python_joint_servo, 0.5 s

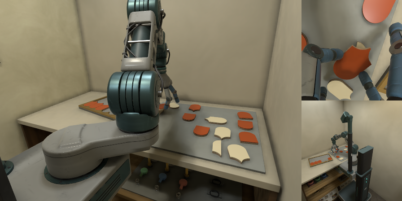R joints 51 -66 33 91 2 57 -41, 578 -20 61, -1 -2 -100, 56 83 -2, 51, tips 0 -36 157, 101 0 154, 0 34 157, -97 0 156. Torso joints 589. Base. Camera -201 -356 379, 84 43 -33, 44 -90 -5
arm.servo_j([0.886, -1.155, 0.571, 1.587, 0.027, 0.996, -0.724])
arm.gripper.move(0.051)
arm.move_thumb(0.000, -0.036, 0.157)
arm.move_index(0.101, 0.000, 0.154)
arm.move_middle(0.000, 0.034, 0.157)
arm.move_ring(-0.097, 0.000, 0.156)
torso.move(0.589)
base.move(0.000, 0.000, 0.000)

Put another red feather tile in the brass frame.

arm.servo_j([0.716, -1.169, 0.573, 1.585, -0.042, 1.029, 0.504])
arm.gripper.move(0.037)
arm.move_thumb(0.000, -0.029, 0.154)
arm.move_index(0.099, 0.000, 0.155)
arm.move_middle(0.000, 0.024, 0.153)
arm.move_ring(-0.098, 0.000, 0.156)
